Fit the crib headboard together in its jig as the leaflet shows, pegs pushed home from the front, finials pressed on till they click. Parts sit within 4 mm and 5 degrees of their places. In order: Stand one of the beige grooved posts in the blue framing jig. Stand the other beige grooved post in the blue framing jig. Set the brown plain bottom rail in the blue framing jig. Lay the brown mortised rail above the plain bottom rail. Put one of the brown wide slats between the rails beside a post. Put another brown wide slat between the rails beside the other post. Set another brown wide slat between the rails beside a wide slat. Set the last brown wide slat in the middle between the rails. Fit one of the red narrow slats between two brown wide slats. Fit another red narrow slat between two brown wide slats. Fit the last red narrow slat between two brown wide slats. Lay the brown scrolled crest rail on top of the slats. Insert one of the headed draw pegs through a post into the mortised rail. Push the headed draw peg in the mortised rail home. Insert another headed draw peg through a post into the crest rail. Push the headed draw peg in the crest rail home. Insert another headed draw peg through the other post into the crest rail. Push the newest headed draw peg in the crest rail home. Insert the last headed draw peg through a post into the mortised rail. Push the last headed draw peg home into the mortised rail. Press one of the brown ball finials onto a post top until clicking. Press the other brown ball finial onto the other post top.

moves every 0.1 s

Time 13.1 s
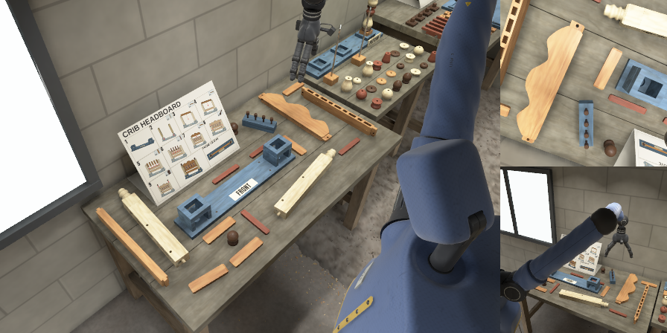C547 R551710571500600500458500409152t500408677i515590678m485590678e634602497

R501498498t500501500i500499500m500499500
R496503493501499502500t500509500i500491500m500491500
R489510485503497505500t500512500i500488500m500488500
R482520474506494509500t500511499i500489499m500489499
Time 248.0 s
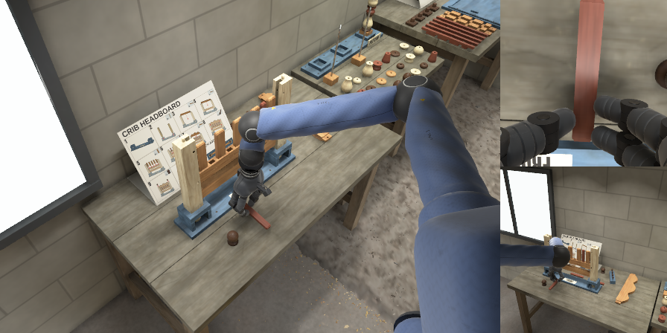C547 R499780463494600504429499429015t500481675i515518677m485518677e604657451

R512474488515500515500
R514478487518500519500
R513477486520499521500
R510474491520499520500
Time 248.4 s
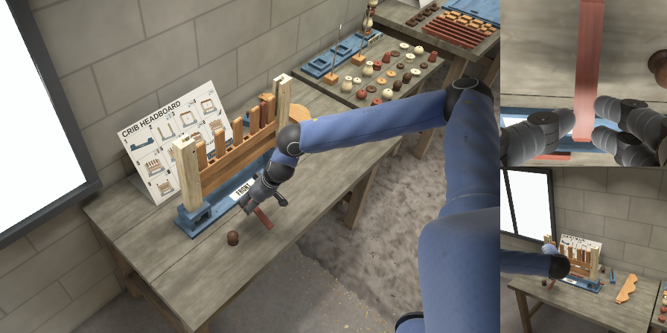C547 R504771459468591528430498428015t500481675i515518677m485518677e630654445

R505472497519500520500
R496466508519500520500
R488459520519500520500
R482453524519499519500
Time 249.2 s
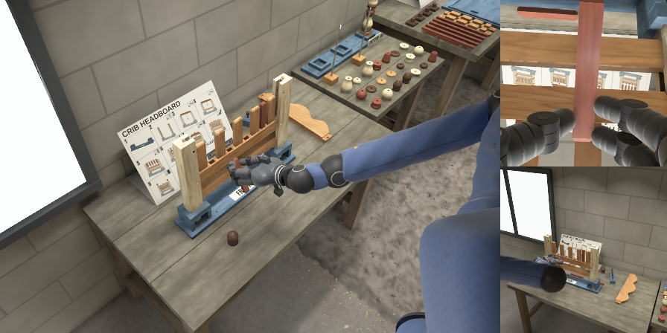C547 R492736470434543562431498427015t500481675i515518677m485518677e652652435

R484461497517500516500e485515507
R484462495517500516500e480519509
R485463493517501516500
R485462492518501517500
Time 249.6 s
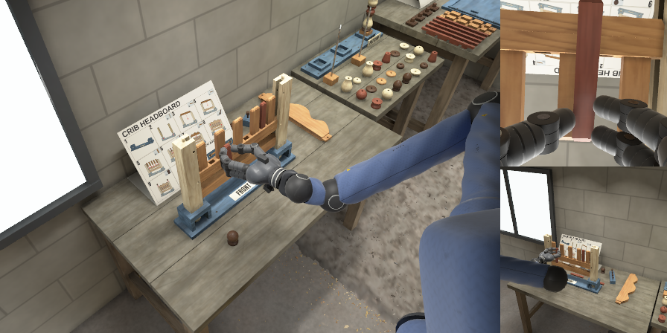C547 R485720468428513568432499427015t500481675i515518677m485518677e645659438

R484461491518501517500
R484468494516501515500
R485481498512501511500
R486495504508501507500
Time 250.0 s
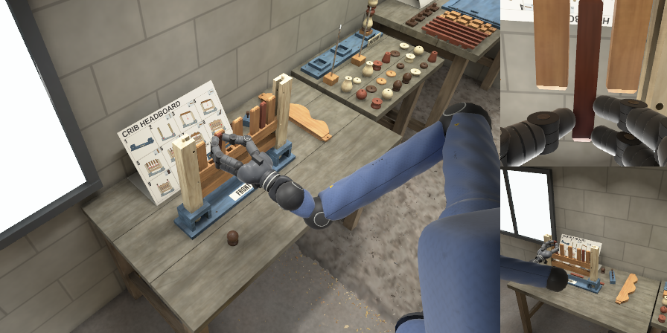C547 R479709467428488568431499427015t500481675i515518677m485518677e634669441

R488506507
R491508506
hold
hold
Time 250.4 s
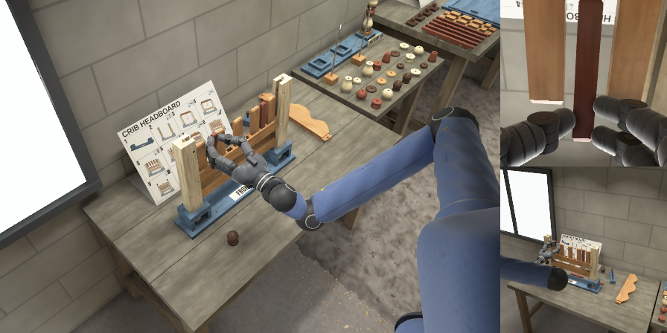C547 R476712469428485568431500428015t500481675i515518677m485518677e629674442

R500498498
hold
R499500499500500499500
R497503500498500498500
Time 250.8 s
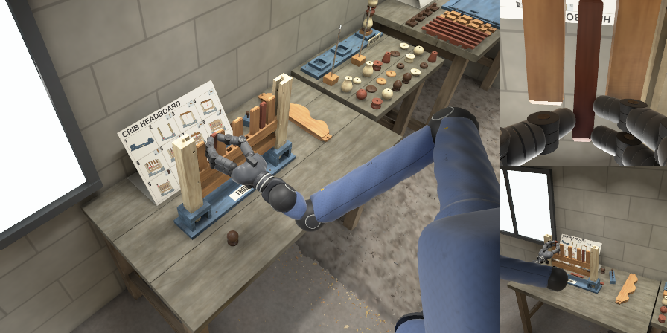C547 R476712469428486568431500428015t500481675i515518677m485518677e628674442

R497506501497500498500
R497506501498500498500
R498504500498500498500e501495501
R498502500498500497500e502493501
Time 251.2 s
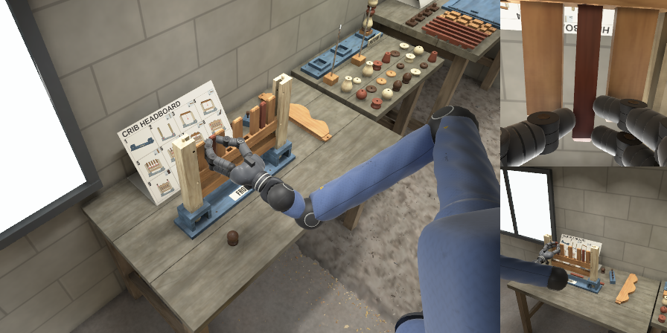C547 R475715470428491569431499428015t500481675i515518677m485518677e628673442

R498502500498500497500e502493501
R498503500498499498500
R498504501498499498500
R499506501498500498500
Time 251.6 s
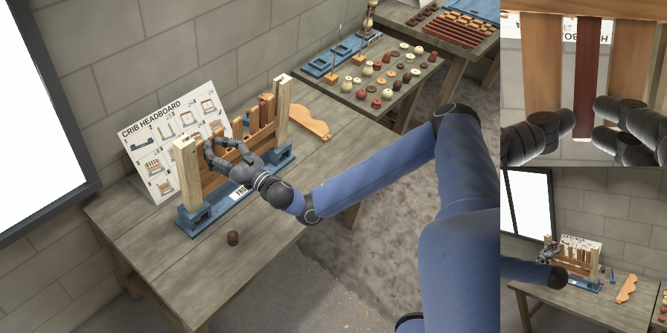C547 R474717471427495569431500427015t500481675i515518677m485518677e629671442

R499505499
hold
hold
R500499499t500510497m500492498
Rt500505498i500496498m500496499
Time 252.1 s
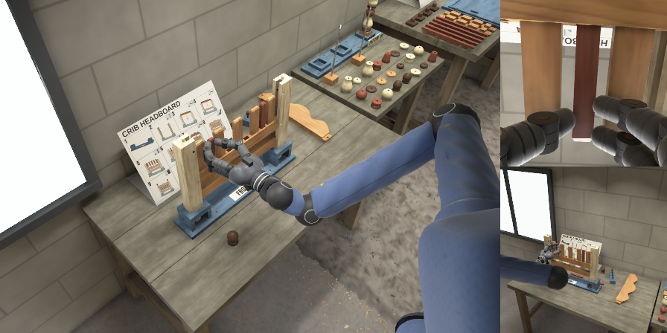C547 R474718471427496569431500427015t500481675i515518677m485518677e628671442

R501499498t500500499i500501500m500501500
Rt500498500i500502500m500502500
Rt500497500i500503500m500503500
Rt500497500i500503500m500503500
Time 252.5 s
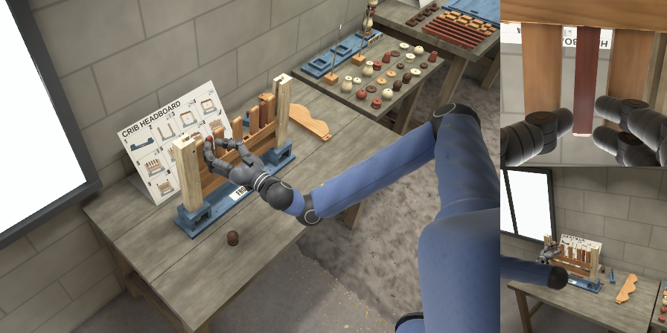C547 R474719471427496569431500427019t500479675i515520677m485520677e629671442

hold
hold
Rt500499500
hold
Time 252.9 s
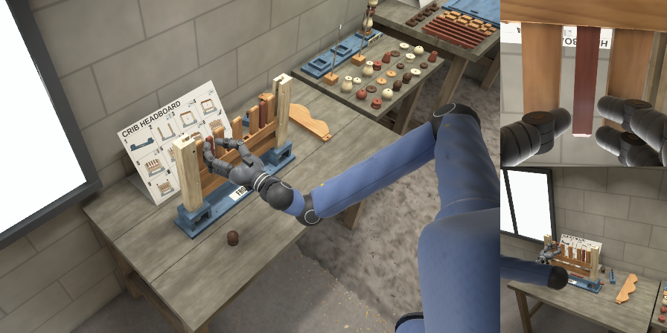C547 R474719471427496569431500427023t500477675i515522677m485522677e629671442

R501498498
R505498493
R512499487i500502500m500501500
R516499482t500498501i500503500m500502500
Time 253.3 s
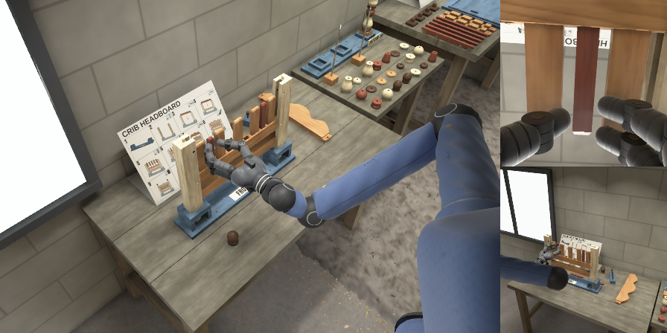C547 R476719469427496569431500427024t500476675i515522677m485523677e630671442

R517500482
R512499486t500497501i500502501m500502501
R505499493
hold
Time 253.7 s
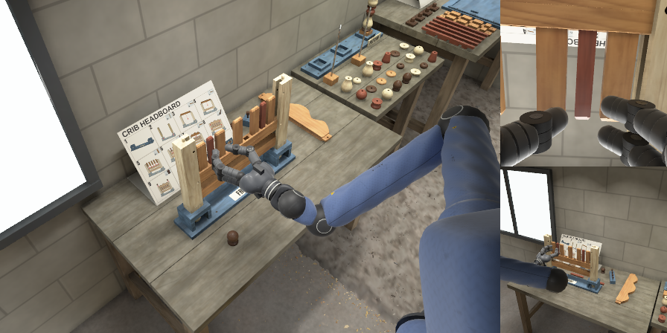C547 R481719464427496569431500427029t500474676i515525678m485525678e633671441

hold
hold
hold
hold
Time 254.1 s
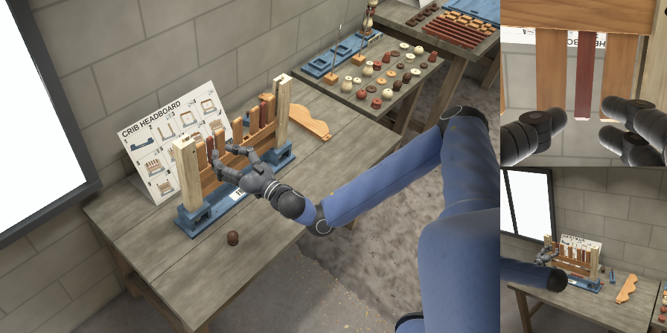C547 R481719464427496569431500427029t500473676i515525678m485525678e633672441

R501497499t500499501i500501500m500501500
R506492502497500497500t500490501i500510500m500510500
R511485505494500494500t500482500i500518500m500518500
R516478507491500491500t500476500i500524500m500524500
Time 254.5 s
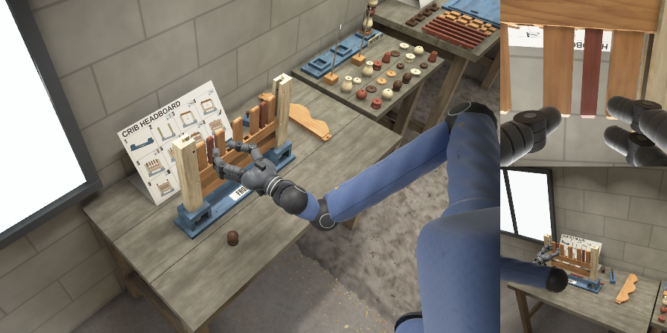C547 R483717466428502569431500428047t500464677i515534678m485534678e638667440

R517476507490499490500t500474500i500526500m500526500
R517477507490499490500t500474500i500527500m500527500
R516479507490499490500t500476499i500527499m500527499
R515480507490499491500t500478499i500522499m500522499
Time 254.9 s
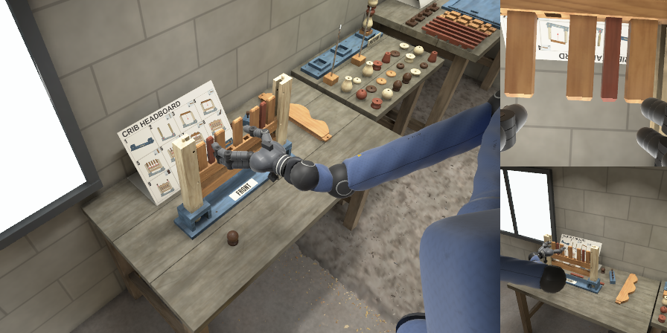C547 R489708469429521567431499427113t500432677i515567679m485567679e655650433

R514481507491499491500i500514499m500514499
R514482507491500491500t500493500
R514483506492500492500t500497500
R512485505493500493500i500501500
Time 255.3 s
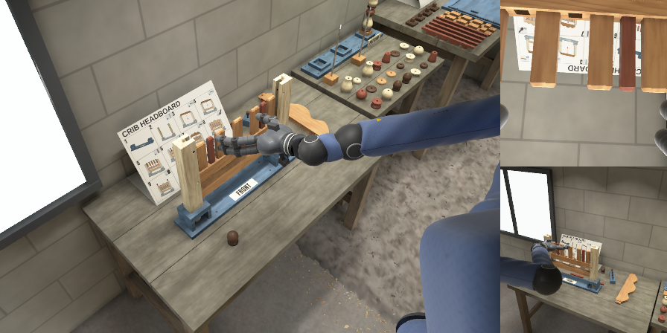C547 R495702473432536564431499428140t500418677i515581678m485581678e665642427

R507491502495499495500m500501500
hold
hold
hold
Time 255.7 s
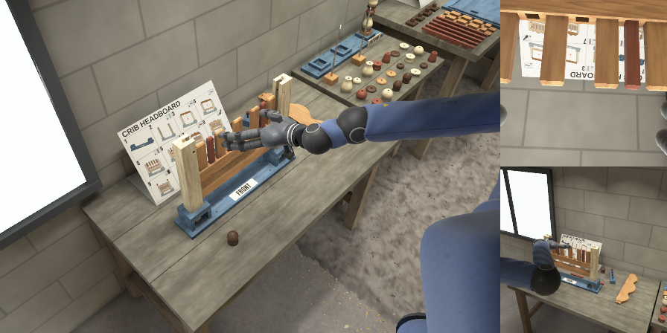C547 R497700474433541562431499427142t500417677i515581678m485582678e666641426

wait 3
R500498498
hold
hold
B503500500
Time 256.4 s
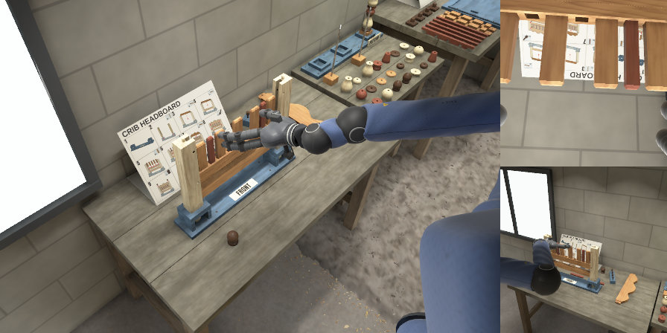C547 R497700473433541562431499427142t500417677i515581678m485582678e666641426

B510499500
B521498500
R498500500 B532497500
B541496501
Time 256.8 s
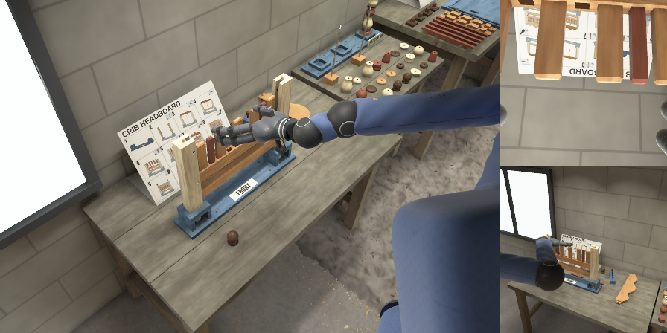C547 R491700480433541562431499427142t500417677i515581678m485582678e660641432

B548495501
B554494501
B557494500
R500498498 B557494501
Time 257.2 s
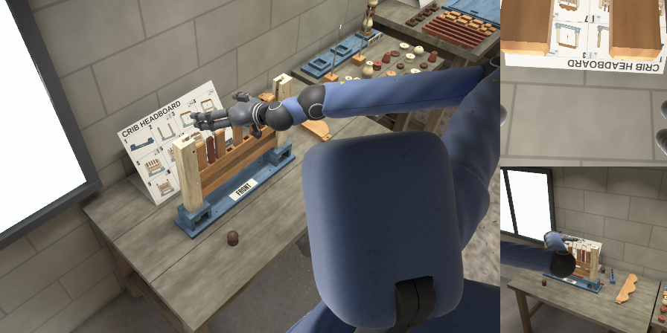C547 R474700496433542562432499427142t500417677i515581678m485582678e645641447

B554494501
B549495501
B542496501
B533497501
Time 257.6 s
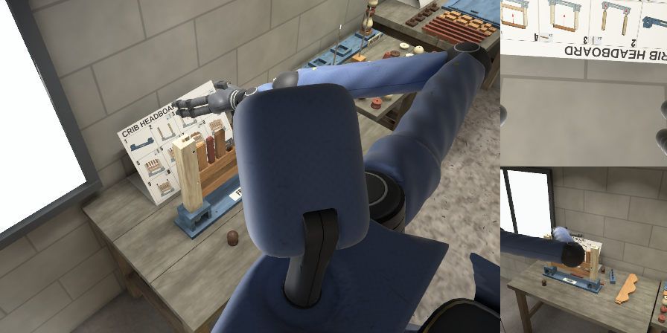C547 R459700510433542562432499427142t500417677i515581678m485582678e630641462

B522498500
B511499500
hold
hold
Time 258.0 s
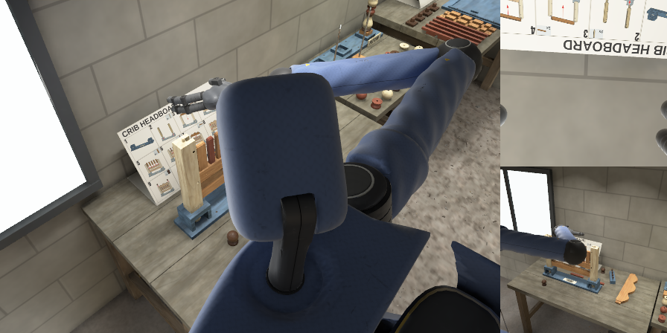C547 R457700512433541562432499427142t500417677i515581678m485582678e626641466

hold
hold
R498505499496500496500
R500510497492500492500
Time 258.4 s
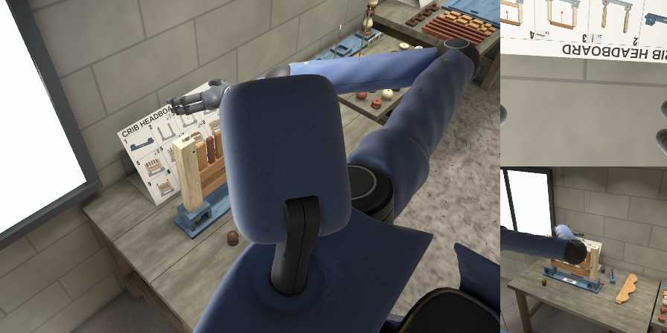C547 R456702512434546560432498427142t500417677i515581678m485582678e625641467

R500514496489500489500
R500517496487501486500
R500521496484501483500
R500525496481501481500
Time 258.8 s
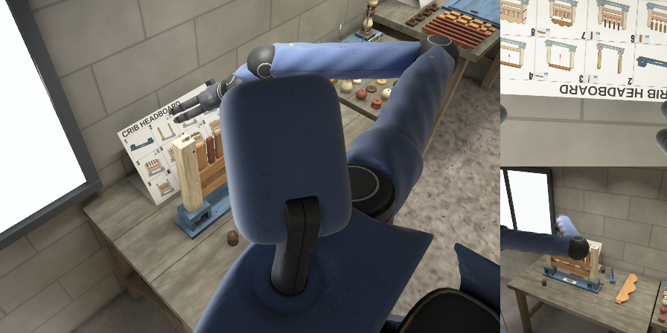C547 R457711511446568549432498427142t500417677i515581678m485582678e615642473

R500527496480501480500
R500528496480502479500
R501530496480502478500e443503527
R502533496480501478500e441500524
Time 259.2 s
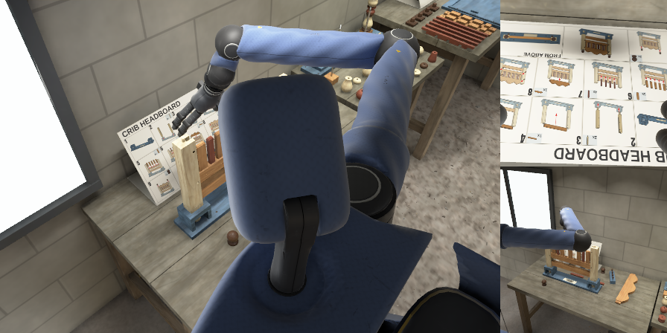C547 R458725509469591527430498429142t500417677i515581678m485582678e594644484

R505539497480501479500
R508546498480501480500e446488518
R513552500482501482500e452480514
R519556503485501483500e455475512
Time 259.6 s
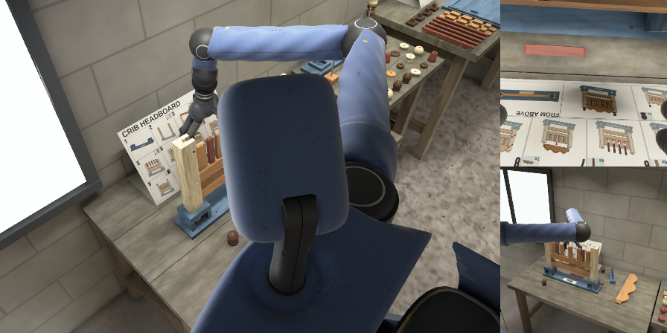C547 R463745509495600502429498430142t500417677i515581678m485582678e574641490

R523558505489500487500e464480508
R525555506493500492500e478496504
R525549506496500495500
R524546504497500496500
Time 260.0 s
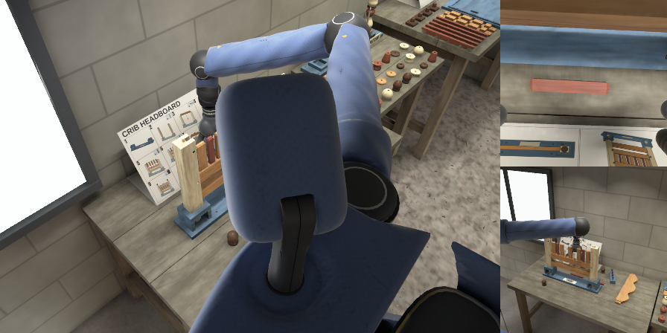C547 R473768512507599492429500430142t500417677i515581678m485582678e563638492

R518536503498500497500
R513526502498500498500
R507514500
R502504499
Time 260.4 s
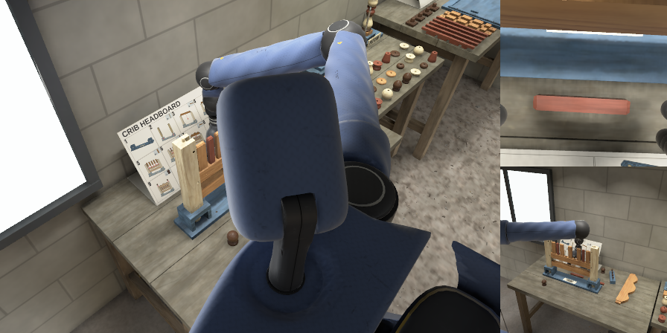C547 R478778513509599490429499430142t500417677i515581678m485582678e562643492

hold
hold
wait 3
R500498500
hold
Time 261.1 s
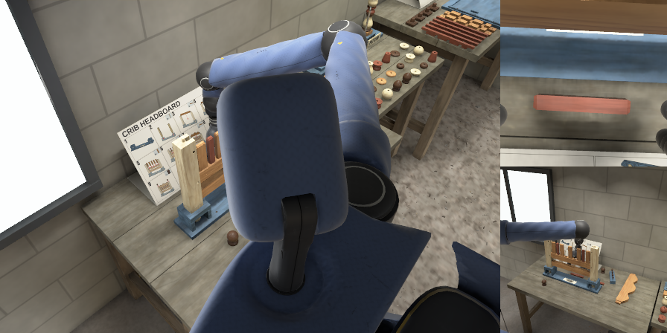C547 R478778513509599490429500430142t500417677i515581678m485582678e562643492

hold
R501507499
R501516499e492506501
R501522498
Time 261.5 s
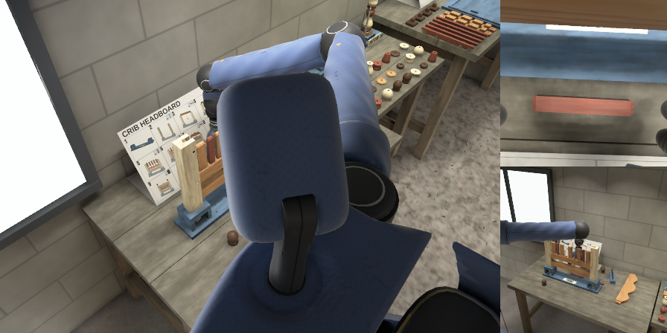C547 R478781513509599490429500430142t500417677i515581678m485582678e561644492

R500521498
R501520498
R501517499
R501512499
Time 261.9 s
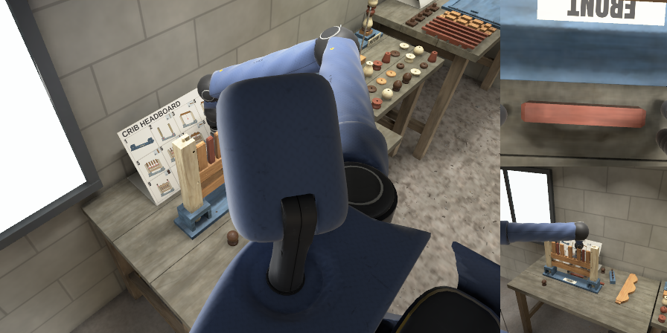C547 R478790513510599490429500430142t500417677i515581678m485582678e558648492

R500507498
R500503498
hold
hold
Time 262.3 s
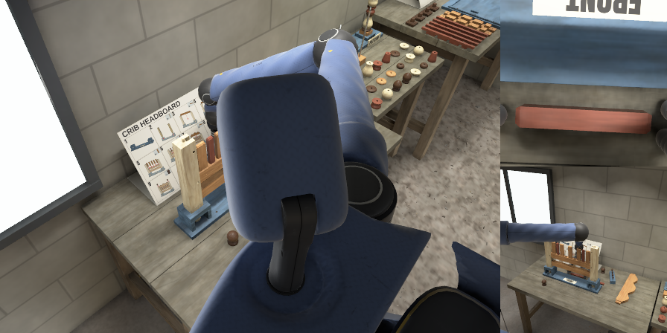C547 R478793513509599490429500430142t500417677i515581678m485582678e558649492

hold
Rt500509500i500491500m500491500
Rt500513500i500488500m500488500
Rt500502500i500499500m500499500
R500498499t500503501i500498501m500498501
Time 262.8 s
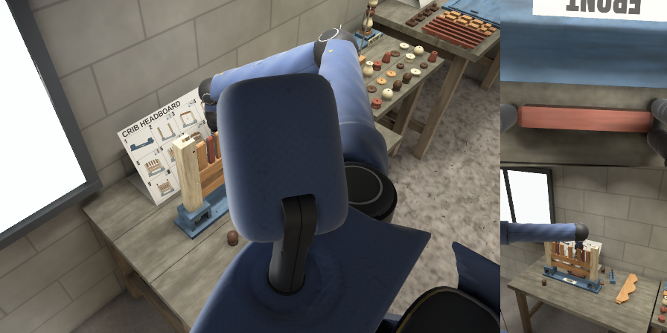C547 R478793513509599490429499430125t500426677i515573678m485573678e558649492

Rt500506501i500496501m500496501
Ri500493501m500493501
Rm500494501
Rt500502500i500497500m500497500
R496499495
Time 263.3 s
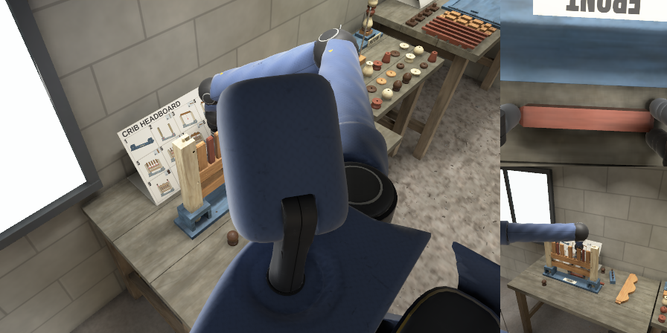C547 R478793513509599490429499430120t500429677i515571679m485572679e558649492

R487499487t500503500i500497500m500497500
R479499479t500505500i500497500m500497500
R476499475e480502502
R475498475i500497500m500497500
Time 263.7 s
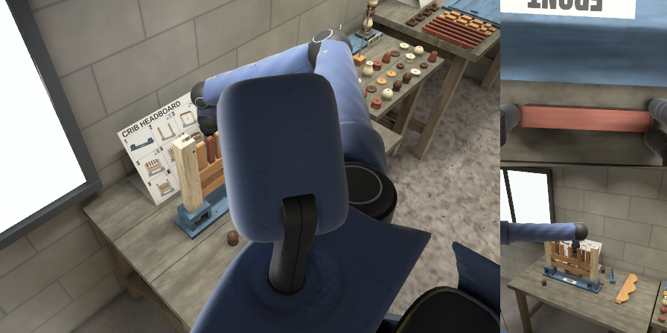C547 R471793506509599490429500430119t500429677i515570678m485570678e553650493

R474498474i500496500
R475499474
R475499474t500506501m500497501
R475499475500499500500e475503501
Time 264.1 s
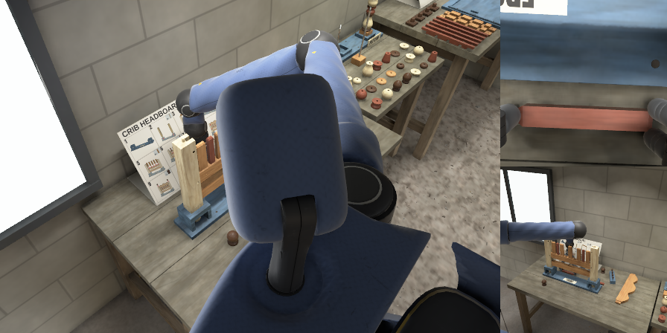C547 R461793496510599490429500430117t500429677i515569678m485569678e545651493

R474499475i500496501
R474499475500500500500m500497500
R475500474
R475500474
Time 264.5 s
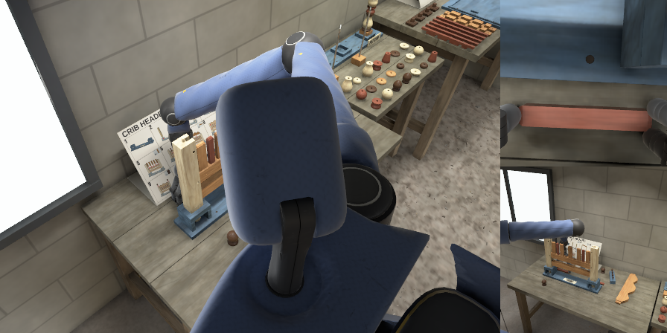C547 R450793485510599491429500429116t500430677i515568678m485569678e535652493

R475500474t500505500i500498500m500498500
R475500475t500504500m500499500e475505497
R475500474t500503500i500499500e474504497
R474500474t500502500m500500499e473503497
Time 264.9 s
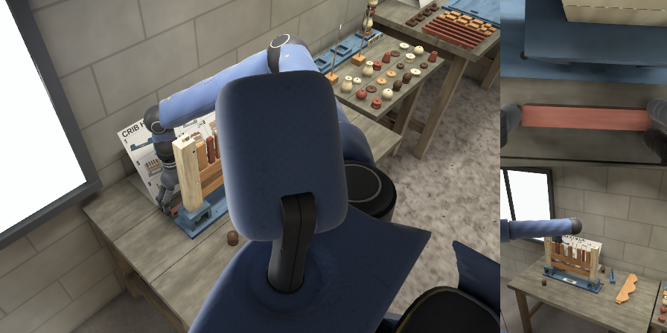C547 R439792475510599491429500429115t500430677i515568678m485569678e525653492

R475500474m500501500e474508496
R476500475t500502501e478506496
R481500477i500501500m500500501
R488500483m500499500
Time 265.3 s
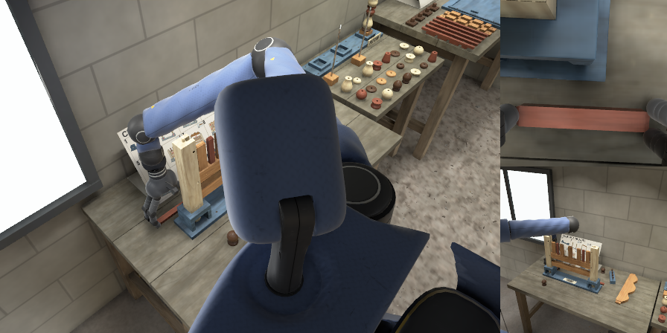C547 R430793465510599491429501429118t500428676i515568678m485569678e515655490

R494500491t500502500
hold
hold
hold
R500498499500500500500
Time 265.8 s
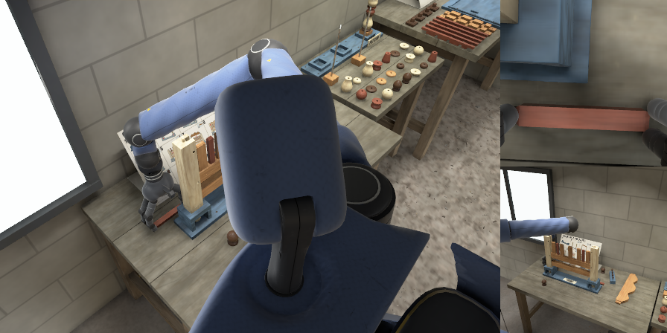C547 R429793463510599491429501429118t500428676i515569678m485568678e513655490

hold
R500499499
hold
R500498499i500499500
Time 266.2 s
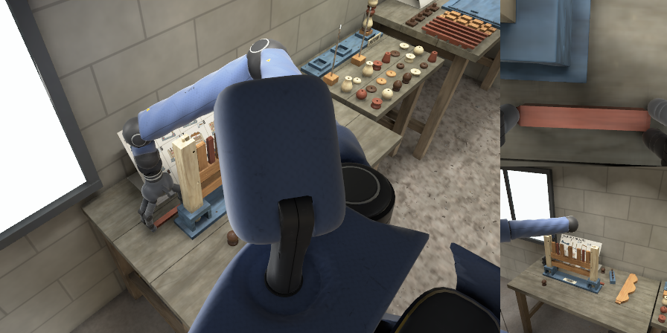C547 R429792463510599491429501429118t500428676i515569678m485568678e513655490

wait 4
R501499499t500501500
Rt500499500
R501500500t500498500i500502500m500502500
Rt500497500i500503500m500503500
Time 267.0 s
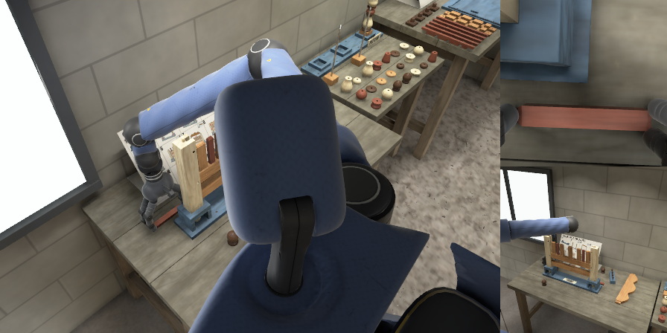C547 R429793463510599491429501429120t500427676i515570678m485570678e513655490

Rt500496500i500505500m500504500
R500499499500501500500t500492500i500508500m500509500
Ri500509500m500511500
R500498499500500500500i500505500
